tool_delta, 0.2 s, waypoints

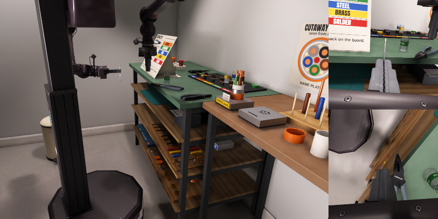R -87 236 1274, 0 100 0, 52 0 85, 0. L -272 269 1382, 98 0 19, 19 -1 -98, 1. Base. Camera 1187, 1 35 94, 100 -2 0

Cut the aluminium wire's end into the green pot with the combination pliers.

R500500500500500500501 L500500500500500500499 B537459501
